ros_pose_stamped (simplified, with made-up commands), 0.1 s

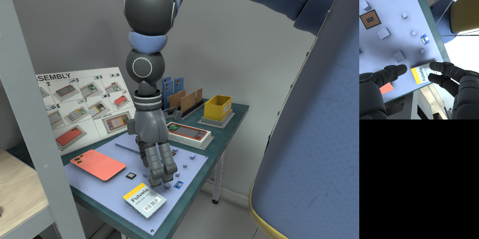R 394 192 63, -1 0 -100, -95 31 1, 48, tips 0 -39 166, 15 31 160, -15 32 160. Camera 96 413 366, 63 -67 -39, -73 -68 1
pose: {position: {x: 0.3936, y: 0.1921, z: 0.0629}, orientation: {x: 0.589, y: -0.808, z: -0.003, w: 0.001}}
gripper: {position: 0.0484}
thumb: {thumb_x: 0.0000, thumb_y: -0.0393, thumb_z: 0.1657}
index: {index_x: 0.0152, index_y: 0.0313, index_z: 0.1604}
middle: {middle_x: -0.0152, middle_y: 0.0318, middle_z: 0.1605}

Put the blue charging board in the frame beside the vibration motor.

pose: {position: {x: 0.3875, y: 0.1813, z: 0.0631}, orientation: {x: 0.620, y: -0.785, z: -0.004, w: 0.002}}
gripper: {position: 0.0416}
thumb: {thumb_x: 0.0000, thumb_y: -0.0353, thumb_z: 0.1657}
index: {index_x: 0.0152, index_y: 0.0293, index_z: 0.1594}
middle: {middle_x: -0.0152, middle_y: 0.0288, middle_z: 0.1595}
